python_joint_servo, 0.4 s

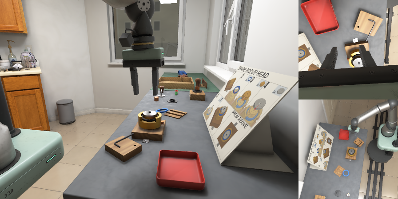R joints -7 9 20 109 -3 59 125, 441 194 214, 5 4 -100, -99 13 -4, 50. Torso joints 449. Base. Camera 541 -276 326, -18 94 -28, 98 19 0
arm.servo_j([-0.122, 0.161, 0.356, 1.898, -0.048, 1.031, 2.190])
arm.gripper.move(0.050)
torso.move(0.449)
base.move(0.000, 0.000, 0.000)

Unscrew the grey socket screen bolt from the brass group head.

arm.servo_j([-0.324, 0.338, 0.395, 1.746, -0.148, 1.064, 2.463])
